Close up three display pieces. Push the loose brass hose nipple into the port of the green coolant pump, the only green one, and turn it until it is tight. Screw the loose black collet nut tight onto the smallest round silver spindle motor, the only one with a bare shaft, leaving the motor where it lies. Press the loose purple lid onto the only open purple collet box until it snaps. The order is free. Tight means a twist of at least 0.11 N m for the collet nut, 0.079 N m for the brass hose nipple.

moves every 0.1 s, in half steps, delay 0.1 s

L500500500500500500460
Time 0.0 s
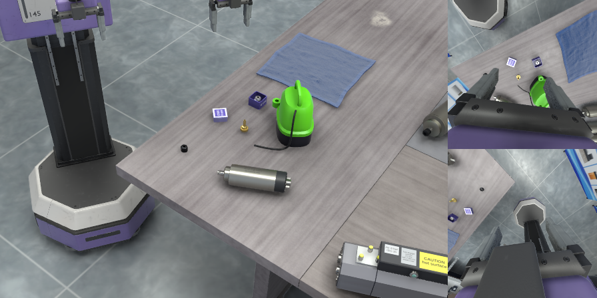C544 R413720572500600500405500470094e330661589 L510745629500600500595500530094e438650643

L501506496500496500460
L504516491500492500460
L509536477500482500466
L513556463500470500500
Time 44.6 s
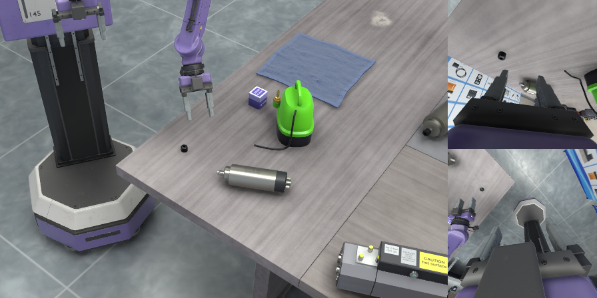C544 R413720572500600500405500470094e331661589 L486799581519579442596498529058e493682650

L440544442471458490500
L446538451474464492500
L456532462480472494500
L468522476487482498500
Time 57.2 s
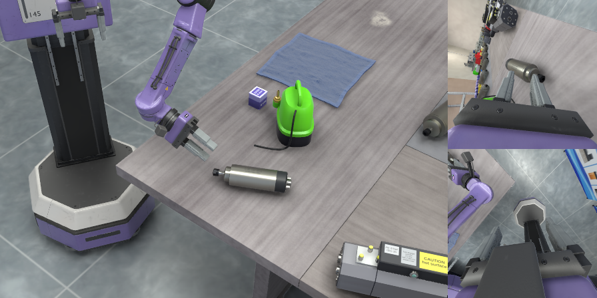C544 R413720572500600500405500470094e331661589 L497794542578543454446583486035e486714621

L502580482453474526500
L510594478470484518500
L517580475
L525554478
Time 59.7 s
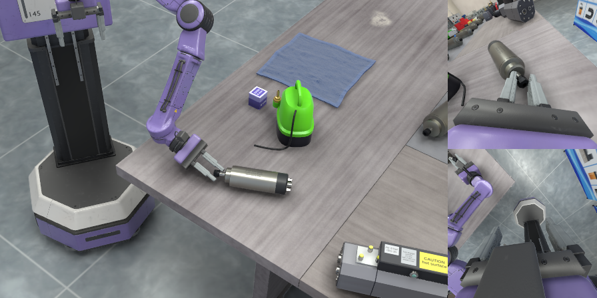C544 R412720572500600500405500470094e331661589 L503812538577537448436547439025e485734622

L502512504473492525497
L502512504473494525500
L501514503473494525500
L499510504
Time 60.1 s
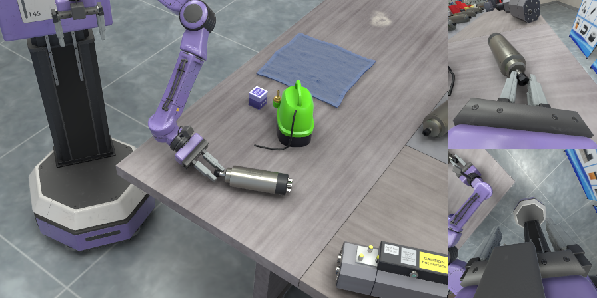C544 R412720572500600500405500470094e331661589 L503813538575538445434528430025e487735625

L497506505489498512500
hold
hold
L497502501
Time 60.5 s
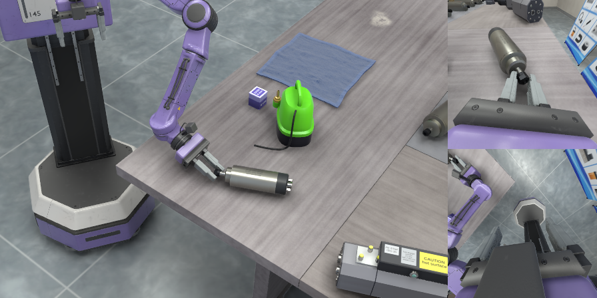C544 R413720572500600500405500470094e331661589 L502813539573538444434519427024e488736626

L497502501502502501500
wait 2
L498502499502502501510
hold
L498500499
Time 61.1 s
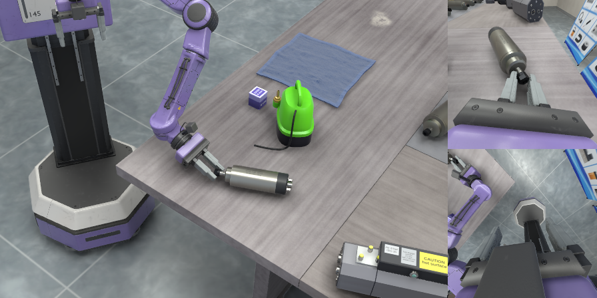C544 R413720572500600500405500470094e331661589 L502813539573539444434519428034e488735627

L500498500501500498500
L497498501508502491500
L497498501517504485500
L498496499524506480500
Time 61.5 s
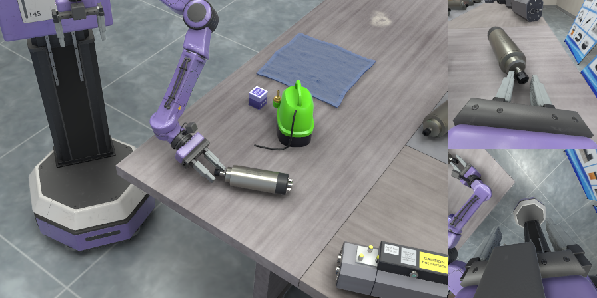C544 R413720572500600500405500470094e331661589 L502813539573539444434522429034e488735626

L502492497527506478500
L502492497529508476500
L502490494527508478500
L499492494529510479500
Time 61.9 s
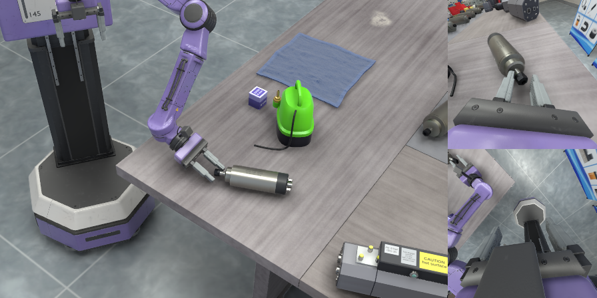C544 R413720572500600500405500470094e331661589 L502813539575538446434538435034e486734624

L500492493529510479500
L497494493531510480500
L498492492531510483500
L497494491535508485500
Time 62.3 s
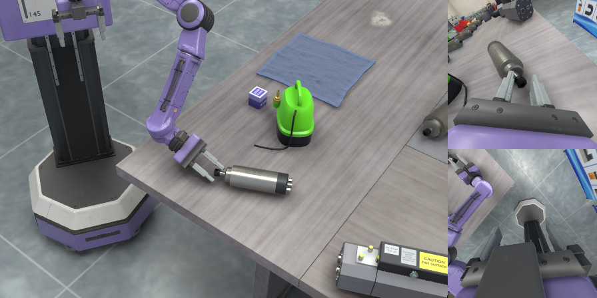C544 R413720572500600500405500470094e331661589 L502811538577537448437556446034e484732621

L498496492537504489500
L499498494529502493500
hold
L498498499
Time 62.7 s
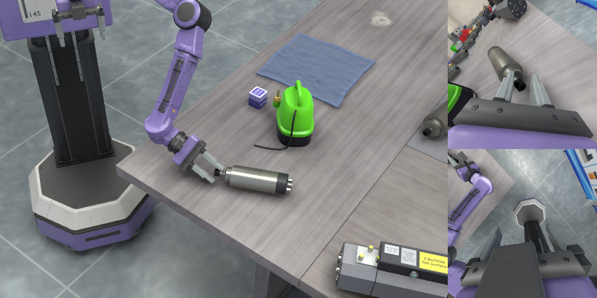C544 R413720572500600500405500470094e331661589 L502811536578542454440570461034e482730618

hold
hold
hold
L506500499500502500497
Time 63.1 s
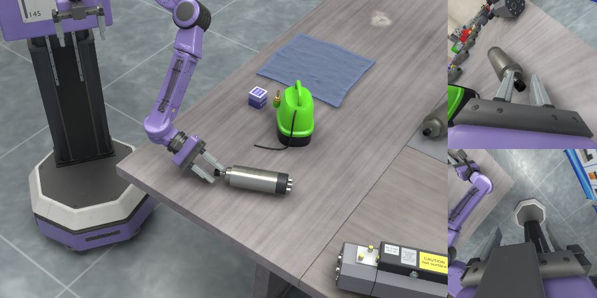C544 R413720572500600500405500470094e331661589 L502810536578542454440570462034e482730618

L508500498500506500500
L508502498500506500497
hold
L503504499500502500497
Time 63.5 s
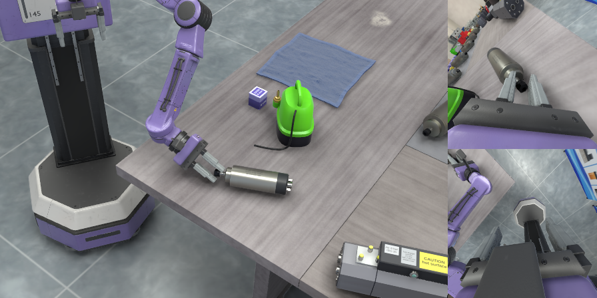C544 R413720572500600500405500470094e331661589 L503810536577542452439570464029e483730619

L503504499497500501500
L503508502486500503500
L505510503475500507500
L505512506468498512500
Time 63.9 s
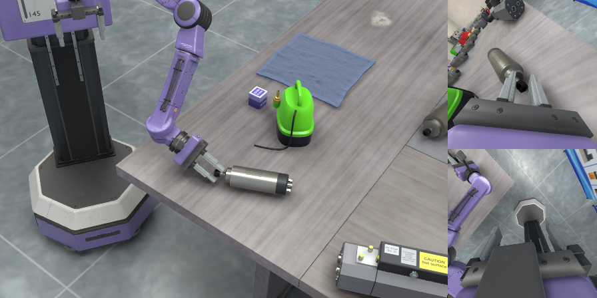C544 R412720572500600500405500470094e331661589 L503810536577540451439569461028e483730619

L505516506466494518500
L505516506466492521500
L504514505470490523500
L503512507471490524497
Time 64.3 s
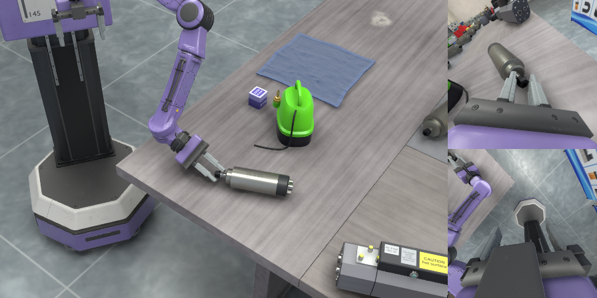C544 R413720572500600500405500470094e331661589 L503812537576537446435555447027e485732621

L503508507471490524500
L501510506473492525500
L502512504473492525500
L501512503473494525500
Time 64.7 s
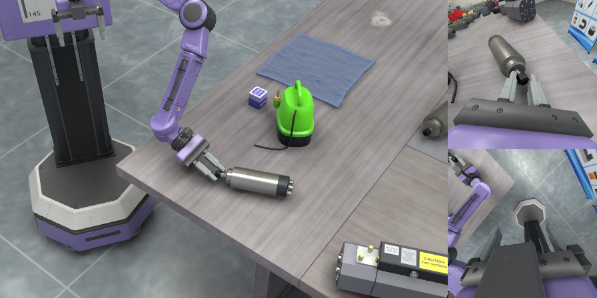C544 R412720572500600500405500470094e331661589 L503813538574538444432535435025e487734624

L501512503474494524500
L497508505482496519500
L494502508
hold
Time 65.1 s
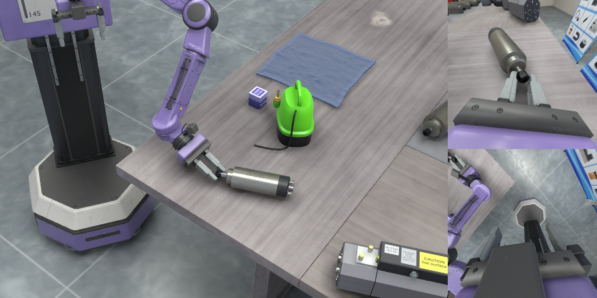C544 R413720572500600500405500470094e331661589 L503814539571538441432520430025e489735627

L497498505499500502497
hold
hold
hold
hold
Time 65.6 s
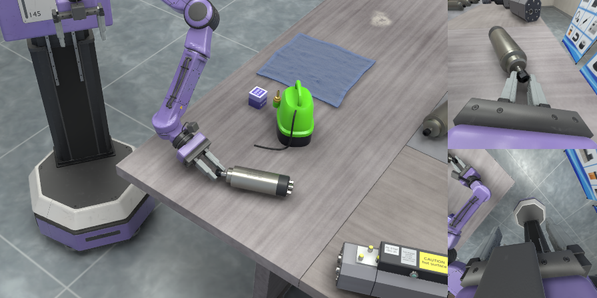C544 R413720572500600500405500470094e331661589 L503814539571539441432520430024e489735627

hold
L498500499500502500510
hold
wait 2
L500500500509502494500
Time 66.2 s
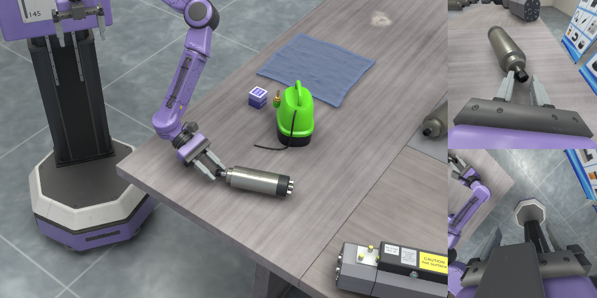C544 R413720572500600500405500470094e331661589 L503814539571539441431520430034e489735627

L500498500517502485500e493502493
L499496497525504478500
L499494497526506476500
L501492496527508475500
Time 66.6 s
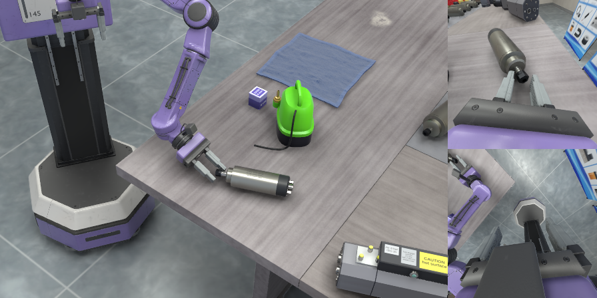C544 R413720572500600500405500470094e331661589 L503813539572539443432529433034e488735626

L501490496527510478500
L501490496527510478500
L499490494529510479500
L498492492529510479500
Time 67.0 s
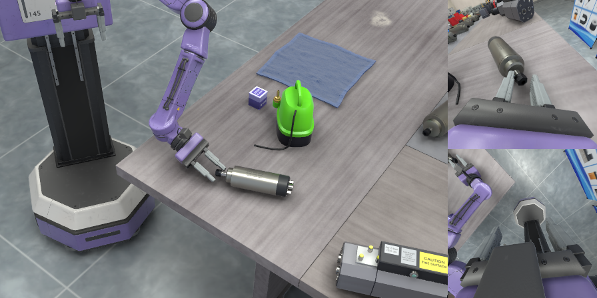C544 R413720572500600500405500470094e331661589 L503812538575538445433547442034e487733624

L498492492532510481500
L497494491535508485500
L497494491537504489500
L497496493527502492500
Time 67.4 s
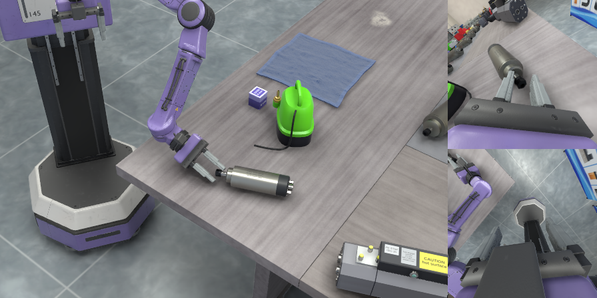C544 R413720572500600500405500470094e331661589 L503811537576539448437565457034e484731621

hold
hold
hold
hold
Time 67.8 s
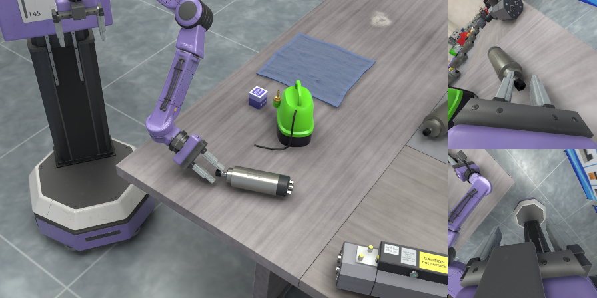C544 R413720572500600500405500470094e331661589 L502810536577542452439570464034e483730619

L504500498500502500497
L508500496500504500500
L508500496500506500500
L507500497
hold
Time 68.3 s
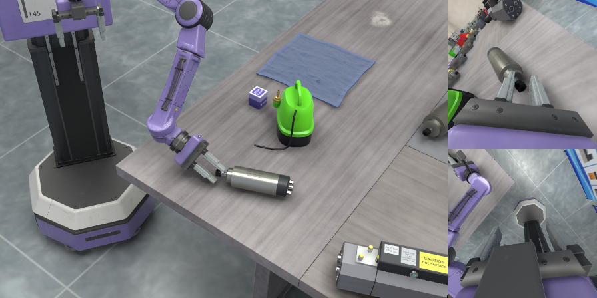C544 R413720572500600500405500470094e331661589 L503810535576542450438570465031e484730620

hold
hold
L501500498500500500497
hold
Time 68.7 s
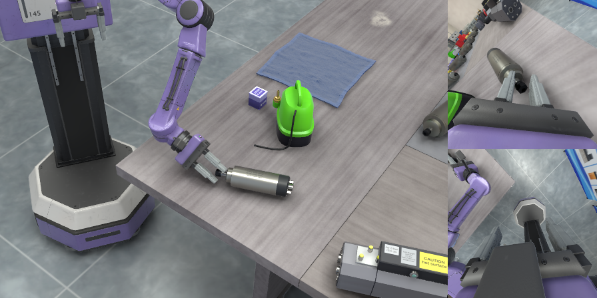C544 R413720572500600500405500470094e331661589 L504810535575542450438570465029e484730620

L501502498500502500497
hold
L501504498
L502506501499500502500
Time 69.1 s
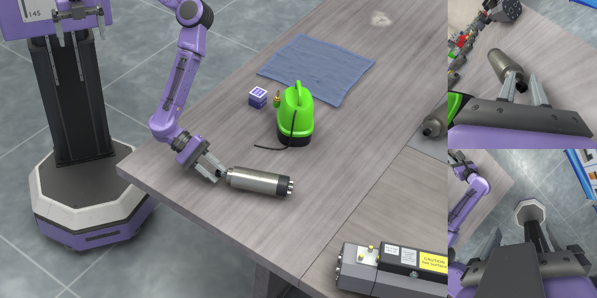C544 R413720572500600500405500470094e331661589 L504810535575542449438570466028e484730620

L503508502489500505500
L504510505476500510500
L505514506468498515500
L507516507466494518500
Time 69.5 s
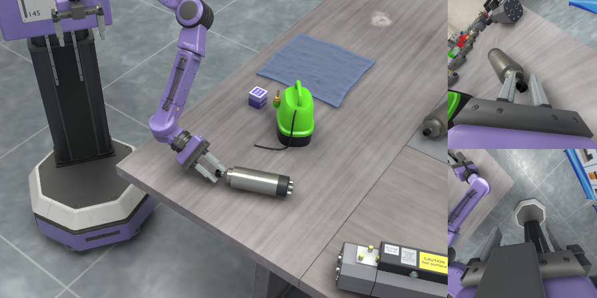C544 R412720572500600500405500470094e331661589 L504810536575539446437566460028e485731622

L507518507469492520500
L505516506471490524500
L505514503473490525497
L502510504472490527500
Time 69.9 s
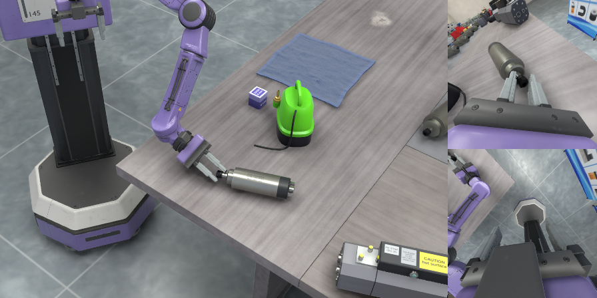C544 R413720572500600500405500470094e331661589 L504812537574536443434554448027e486733623

L503510507473492525500
L501512506474494528500
L499512504474494528500
L501512503475494526500
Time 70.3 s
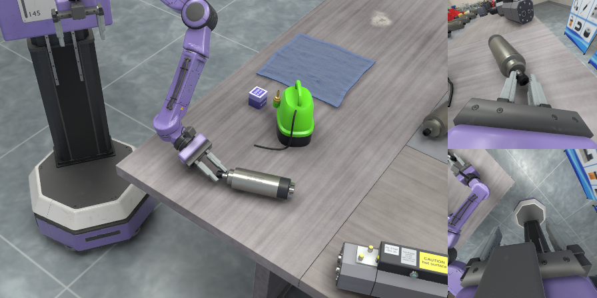C544 R413720572500600500405500470094e331661589 L504813537571538441430533437026e489735627

L499508502482496519500
L499504502490498510497
hold
L500502500
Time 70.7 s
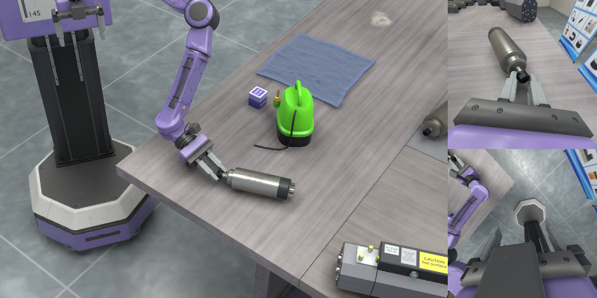C544 R413720572500600500405500470094e331661589 L504814538569538439429520432025e489736628

hold
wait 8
L500502500501502503507
hold
hold
